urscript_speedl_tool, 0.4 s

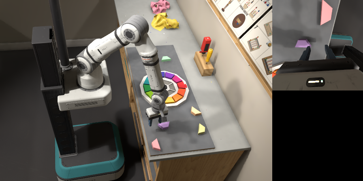R 179 1231 892, 0 100 0, -93 0 -37, 50. Base. Camera 1311, 4 74 68, 100 -6 0

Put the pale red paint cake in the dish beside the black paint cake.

speedl(in_tool([0.196, 0.070, 0.016, 0.00, 0.02, 0.27]), a=5)
rq_move(139)
set_base([0.000, 0.000, 0.000])
